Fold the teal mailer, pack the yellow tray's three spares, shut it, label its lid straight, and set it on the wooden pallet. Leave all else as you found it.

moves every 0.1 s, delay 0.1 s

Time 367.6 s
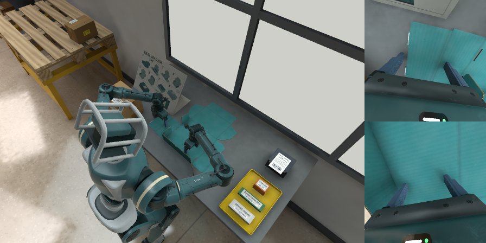C552 R507808439489599509570501571090e540743365 L458808492502600498571497430101e383742496

hold
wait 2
L504501496
L504499496
L505492495497501498500
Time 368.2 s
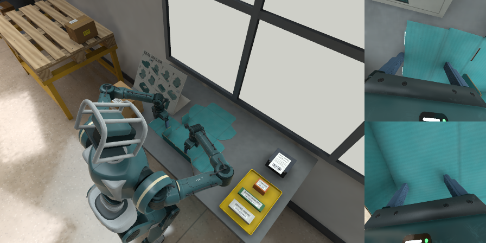C552 R507808439489599509570501571090e540743365 L459808491502600498571497430102e384742496

L506484494496501497500
L508476492494501494500
L511471490492500492507
L514469486490500490500
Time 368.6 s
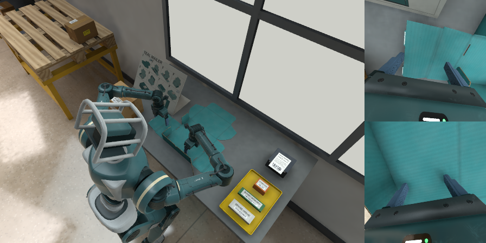C552 R507808439490599509570501571090e540743365 L460799490507599493571490430103e381740496

L515471484490501490500e494493500
L512482488492501493500
hold
hold
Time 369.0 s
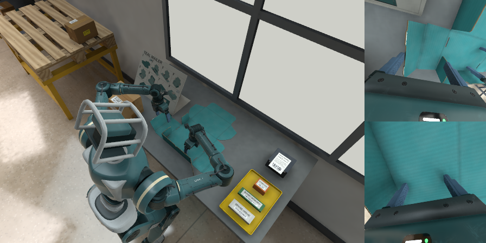C552 R507808439489599509570501571090e540743365 L464790486515598484569478431101e380737496

hold
L495510505
L487519513
L485525516499500499500
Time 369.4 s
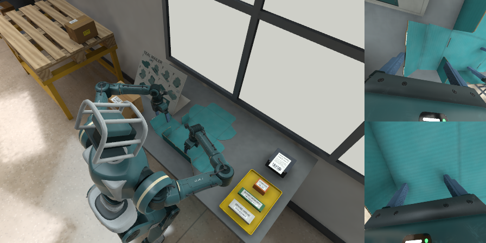C552 R507808439489599509570501571090e540743365 L461794489516597483569477431100e377739496

R499507500 L487521514500500500510
R499490500 L492494509501500501500
R500469498 L499465502502503501496
R503449494501500499500 L508456490504516501500e514482503
